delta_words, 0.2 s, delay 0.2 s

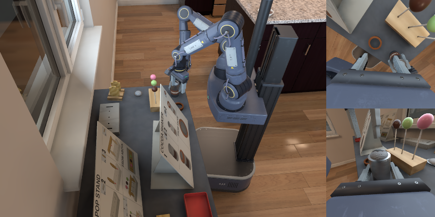R 76 1005 1232, -30 17 -94, -95 0 30, 53. L 89 925 1146, 0 100 0, -62 0 79, 76. Base. Camera 1058, 0 69 72, 100 0 0

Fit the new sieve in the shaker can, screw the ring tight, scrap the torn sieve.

R down 1 tipaway 0 close 10 L left 8 up 11 away 71 cw 15 B500500500
